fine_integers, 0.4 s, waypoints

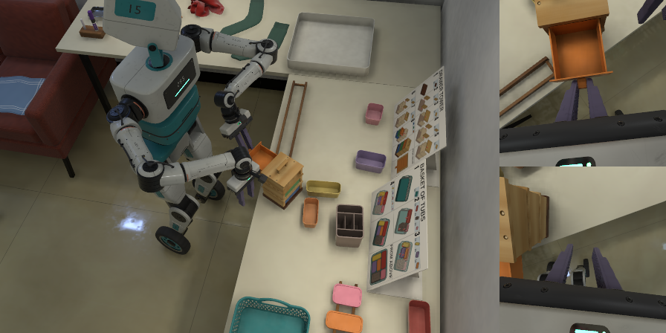R 508 -199 930, 0 0 -100, -23 -97 0, 40. L 420 -8 947, 37 -8 -93, -23 -97 -1, 17. Base. Camera 1051 -985 2470, -32 49 -81, 88 46 -7
50778,-19900,93043,31173,-3665,-36,3977,42033,-754,94718,30272,-3484,5892,1677,0,0,0

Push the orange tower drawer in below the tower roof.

50769,-19909,93043,31175,-3667,-36,3977,47585,-2047,94490,30242,-3483,5940,0,10,7,3
